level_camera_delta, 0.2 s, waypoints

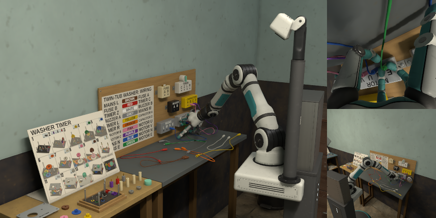R 126 668 2432, -63 56 54, -53 -82 23, 20, tips 0 -17 133, 113 -36 129, 12 15 133, -10 15 132, -112 -36 130. Base. Camera 721, 0 22 97, 100 0 0

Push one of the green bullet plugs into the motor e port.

R492498505501500501510i499500500m477513497r521512497l499500498 B500500500
